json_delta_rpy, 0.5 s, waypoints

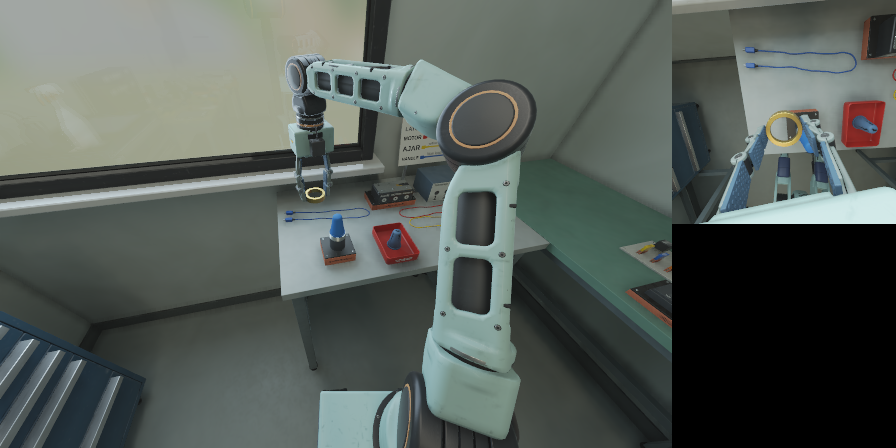R 540 197 1073, 1 1 -100, 40 -92 -1, 58. Camera 3 135 1438, 74 0 -68, 0 -100 0

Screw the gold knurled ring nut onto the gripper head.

{"arm": {"position": {"x": -49.0, "y": -63.5, "z": -16.5}, "rotation": {"roll": -0.5, "pitch": 0.7, "yaw": -1.3}, "grip": 0.35}}
